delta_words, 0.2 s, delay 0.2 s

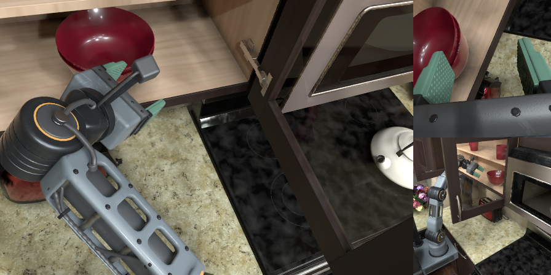R -42 419 357, 43 43 80, 77 29 -57, 72. Camera 1023, 14 82 56, 99 -16 0

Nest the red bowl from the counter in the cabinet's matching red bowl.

R right 10 near 29 tipaway 0 open 22
